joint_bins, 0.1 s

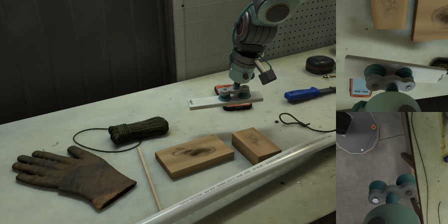R joints 143 2 58 101 43 -46 58, 459 18 1142, 0 9 -100, 69 72 7, 40. L joints 129 13 -49 97 -24 -19 0, 482 615 997, 14 26 -95, -46 87 18, 0. Torso joints 700. Camera -254 491 1353, 82 33 -46, 34 -94 -6

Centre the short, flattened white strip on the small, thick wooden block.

128 128 128 128 128 128 128 255 130 125 131 135 131 125 139 0 128
